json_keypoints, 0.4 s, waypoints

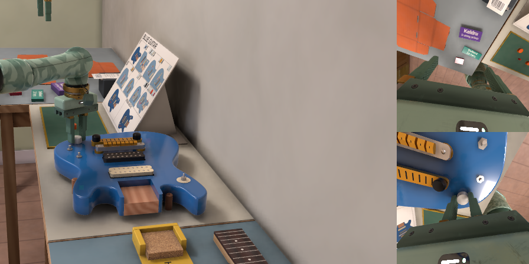R 399 -413 72, 0 0 -100, -95 -31 0, 25. L 490 319 293, 0 0 -100, 0 -100 0, 110. Base. Camera -8 -1820 627, 46 82 -34, 88 -47 7
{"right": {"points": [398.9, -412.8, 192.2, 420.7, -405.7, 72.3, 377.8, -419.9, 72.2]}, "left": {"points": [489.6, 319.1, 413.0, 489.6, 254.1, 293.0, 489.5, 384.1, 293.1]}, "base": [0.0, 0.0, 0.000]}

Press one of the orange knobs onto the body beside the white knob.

{"right": {"points": [399.1, -412.4, 192.7, 427.9, -402.8, 72.7, 370.8, -421.8, 72.6]}, "left": {"points": [489.6, 319.6, 412.5, 489.6, 254.6, 292.5, 489.5, 384.6, 292.5]}, "base": [0.0, -0.1, 0.000]}
